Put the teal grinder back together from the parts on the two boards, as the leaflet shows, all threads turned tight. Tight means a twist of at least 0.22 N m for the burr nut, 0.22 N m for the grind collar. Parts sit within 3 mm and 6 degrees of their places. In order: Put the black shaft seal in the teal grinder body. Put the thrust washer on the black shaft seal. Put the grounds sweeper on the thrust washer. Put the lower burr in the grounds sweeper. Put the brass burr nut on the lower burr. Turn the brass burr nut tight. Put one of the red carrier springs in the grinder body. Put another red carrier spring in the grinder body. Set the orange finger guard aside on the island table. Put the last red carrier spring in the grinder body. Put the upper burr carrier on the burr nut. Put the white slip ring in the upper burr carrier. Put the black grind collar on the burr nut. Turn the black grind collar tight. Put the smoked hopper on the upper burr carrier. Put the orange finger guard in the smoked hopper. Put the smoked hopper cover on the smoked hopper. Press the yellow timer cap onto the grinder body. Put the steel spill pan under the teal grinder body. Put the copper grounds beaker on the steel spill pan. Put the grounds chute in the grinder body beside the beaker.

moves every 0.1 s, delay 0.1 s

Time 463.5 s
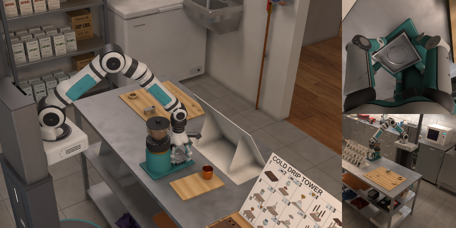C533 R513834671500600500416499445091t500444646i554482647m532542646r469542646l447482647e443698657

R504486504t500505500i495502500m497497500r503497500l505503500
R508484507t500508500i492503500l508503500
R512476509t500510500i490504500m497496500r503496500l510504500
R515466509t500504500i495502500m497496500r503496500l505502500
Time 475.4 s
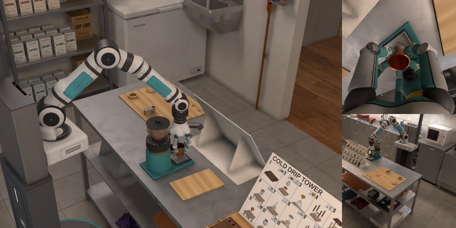C533 R515822672500600500416500445045t500470646i530490646m518525646r482525646l471490646e438693656

R498501499
R498504498r505491496
R498507498
R499509499
R499508500
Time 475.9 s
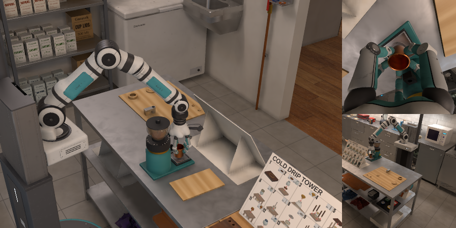C533 R514824672500600500416500445045t500470646i530490646m518525646r482525646l471490646e439694656

R499505500
R499502500
hold
hold
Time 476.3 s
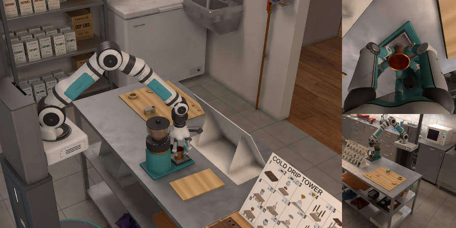C533 R514826672500600500416500445045t500470646i530490645m518525646r482525646l471490645e440695657

Rt500503498i495502498m497496498r503496498l505502498
Rt500501500i499500500m500499500r500499500l501500500
Rt500499500i501500500m500501500r500501500l499500500
Rm500501500
Rt500499500i501500500m501501500r499501500l499500500
Rt500499500l499500500
Rt500496500i504499500m502503500r497503500l496499500
Ri503499500m502502500r498502500l497499500
Rt500497500m502503500
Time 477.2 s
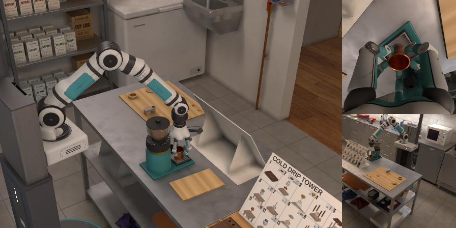C533 R514826672500600500416500445051t500467646i532490646m519527646r480527646l468490646e440695657

Rt500498500i501499500r499502500l498499500
R500496499i501499500m501502500
R500490500t500499501i501499501
R501485501500499500500t500499501i501500501r499501501l499500501
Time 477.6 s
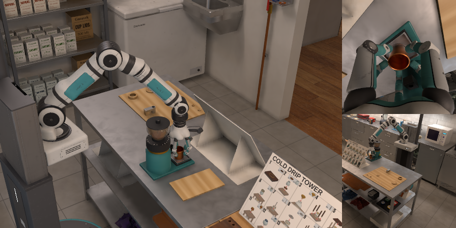C533 R514826672500600500416500445058t500463646i535488646m522530646r478530646l465489646e440695656

R502484502500498500500
R504480507500493500500t500498500i502500500m501501501r499501501l498500501
R505475515500486500500
R497471520500479500500m501501500
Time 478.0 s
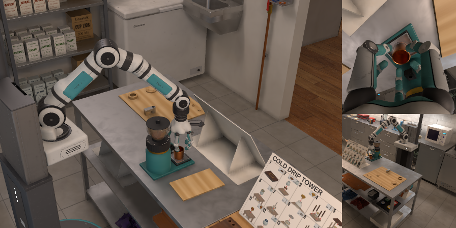C533 R516818674500600500421500439061t500462647i536488647m522531647r477531647l464488647e438693657

R484468522500471500500
R475468521500466500500
R472473519499465500500
R471478518499465501500
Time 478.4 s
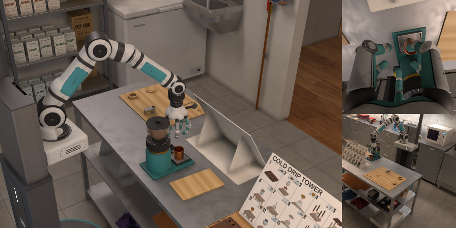C533 R509805683501600500455500410062t500461647i537488647m523532646r477531647l463488647e429686659

R472481516499465501500
R474483515500465500500
R476485515500464500500
R476486514499464501500
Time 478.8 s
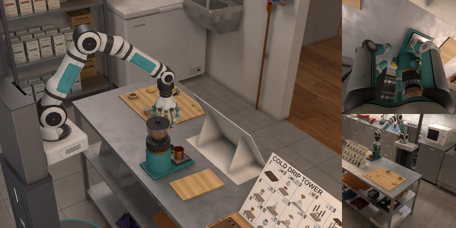C533 R497797691501600499508499400062t500461647i537488647m523532646r477531647l463488647e418679660

R477486514499465501500
R478487515500465500500
R478488515500464500500
R479488514500464500500
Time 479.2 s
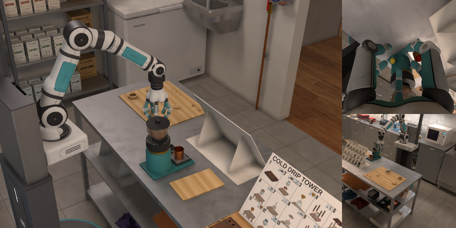C533 R487791698502600498559497419062t500461647i537488647m523532646r477531647l463488647e410675660

R480489514500465500500
R481489515499465500500
R482490516499464500500
R483490517500464500500
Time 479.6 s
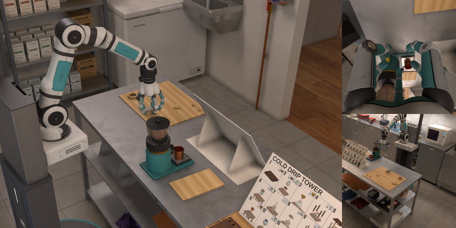C533 R479787705504600498592496461062t500461647i537488647m523532646r477531647l463488647e403672659

R483491517500464500500
R484491517500464500500
R485492517500465500500
R485493518501465500500
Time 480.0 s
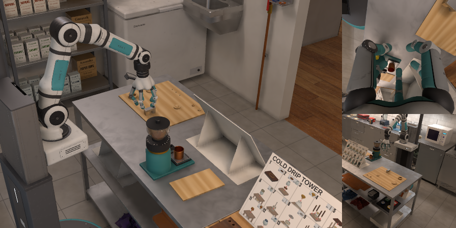C533 R472783713505600500599495515062t500461647i537488647m523532646r477531647l463488647e398671659

R486493520501464500500
R488493520500464500500
R490494521500464500500
R491495522501464500500
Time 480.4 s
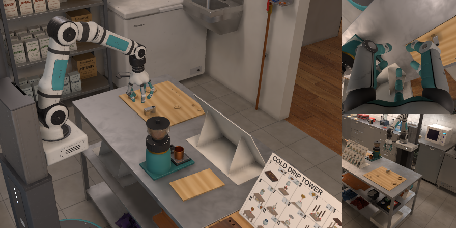C533 R466780722504600503576495564062t500461647i537488647m523532646r477531647l463488647e396670660

R492496522501464500500
R494497523501464500500
R496499524501465500500
R497500524501465500500
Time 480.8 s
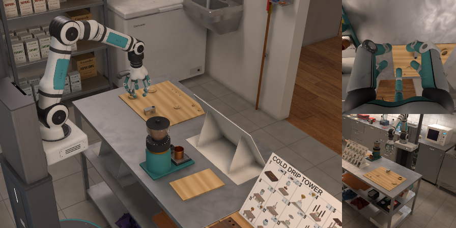C533 R463779733502600505531495595062t500461647i537488647m523532646r477531647l463488647e397671664

R499501524501464500500
R501502524501464500500
R502504524501464500500
R503505524501464500500
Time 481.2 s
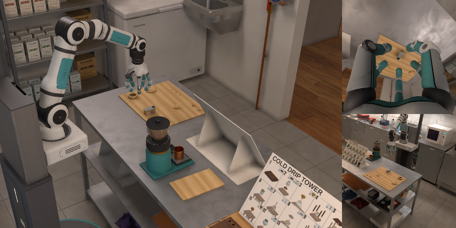C533 R463780744499600506478494597062t500461647i537488647m523532646r477531647l463488647e401674670

R505507525501464500500
R507509524501465500500
R509511523501465500500
R510513523501464500500
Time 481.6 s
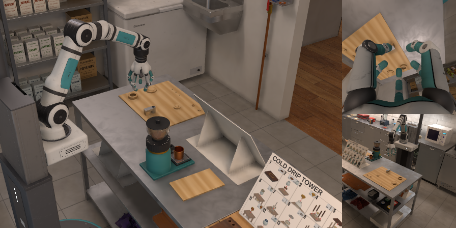C533 R465784755495600505431493572062t500461647i537488647m523532646r477531647l463488647e407680679

R510516523501464500500
R511519522501464501500
R512521520501465501500
R513525519501465500500
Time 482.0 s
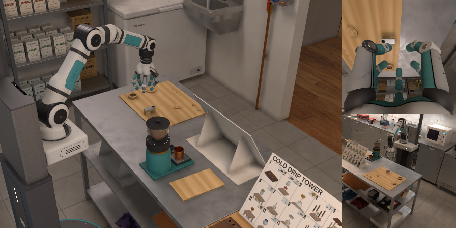C533 R470792766492600502403491525062t500461647i537488647m523532646r477531647l463488647e414690690

R513528518501464500500
R512533517500465500500
R510539514500467500500
R508540510501471500500
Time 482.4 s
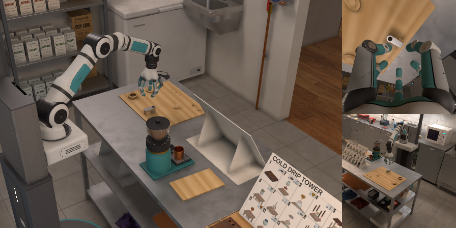C533 R475806774491600497404490472062t500461647i537488647m523532646r477531647l463488647e421704700

R505535505501478500500
R503526502501485499500
R501517500501491499500
R500508499500496500500
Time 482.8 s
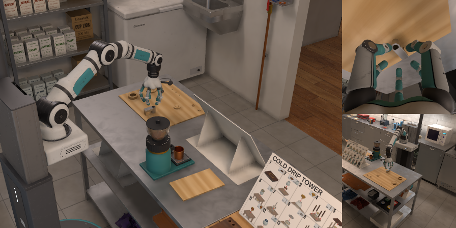C533 R477820777492600495417491445062t500461647i537488647m523532646r477531647l463488647e425715706

R499502499500499500500
R500499499
hold
hold
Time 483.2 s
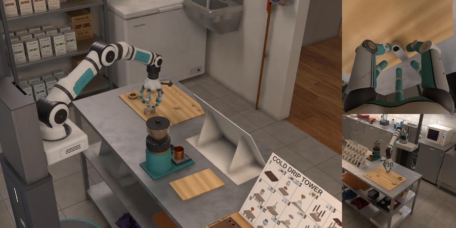C533 R477822777492600494418491443062t500461647i537488647m523532646r477531647l463488647e425716707

hold
hold
R500498498
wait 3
R500508499t500501500i499500500r501499500l502500500
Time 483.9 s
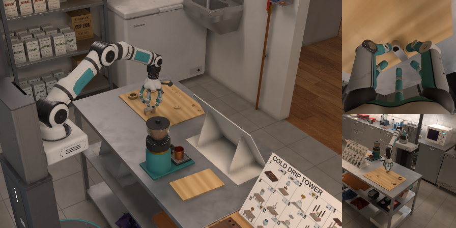C533 R477822776492600495418491443062t500461647i537488647m523532646r477531647l463488647e425716706

R501516499500501500500t500504499i494502499m497496499r504495498l506502498
R501519499t500502500i498500500m500499500r501499500l502500500
R500516499t500502499i498500499m499498499r502498499l503501499
R500512498t500500501i501500500m500500501r499501500l499499500
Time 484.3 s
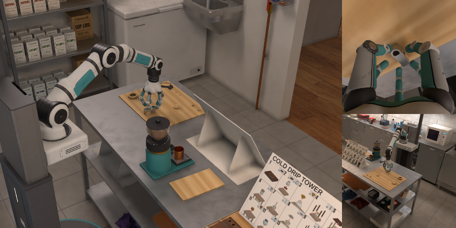C533 R478827777492600494418490444056t500463646i534489646m522530646r479528646l466489646e426720708

R499509498r499501500
hold
hold
R500499499t500503499i499500500m499498499r501499500l501500500
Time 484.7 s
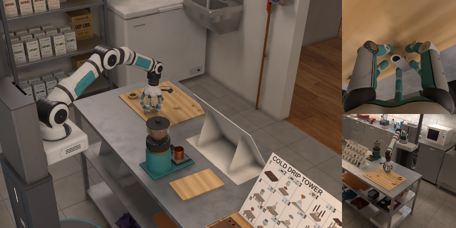C533 R478832777492600494418490444057t500463647i535489646m522530647r479529646l466489646e427722708

Rt500507499i496501500m497495499r503496500l504502500
Ri493502501m495493500r505494501l507503501
Rt500505500i490503500m494492500r506492500l509503500
Rt500499500i495501500m500501500r499502500l504501500
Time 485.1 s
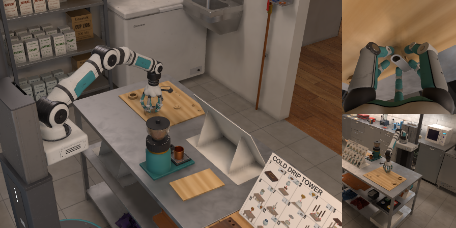C533 R478832777492600494418491444048t500469647i531490647m520526647r480526647l470490647e427722708

Rt500499500i495501500r499503499l505501500
Rt500504498i497501498m495496497r506495497l503501498
Rt500508498i493503497m492490496r509489496l508503497
Rt500510497i490503495m490487495r511486495l510503495
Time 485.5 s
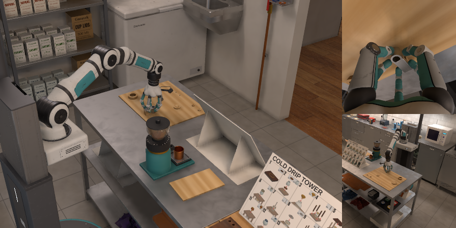C533 R478832777492600494418491444047t500469646i524492646m519525646r480525647l476492646e427722708

Rm490490495r510490495
Ri496501498m490494496r510494496l504501498
Rr510496496
hold
Ri497500498m490496496r511496496l503500498
hold
R500497498
R500493498t500508497i496499499m489497497r512497496l503499499
